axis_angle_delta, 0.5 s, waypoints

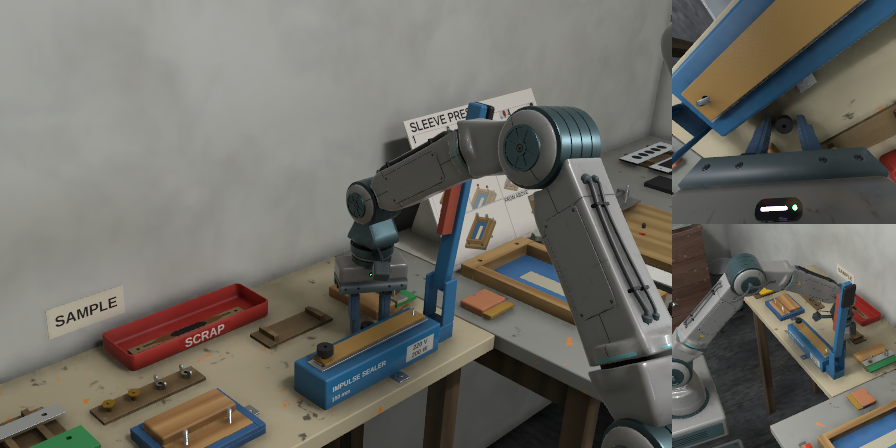R 625 -37 16, 0 -1 -100, 41 91 -1, 36. Camera -312 742 727, 73 -55 -40, -59 -81 3

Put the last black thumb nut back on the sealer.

position: 0.0 0.0 0.0; rotation: 0.00 -0.50 -0.87 0.2; gripper: 0.0
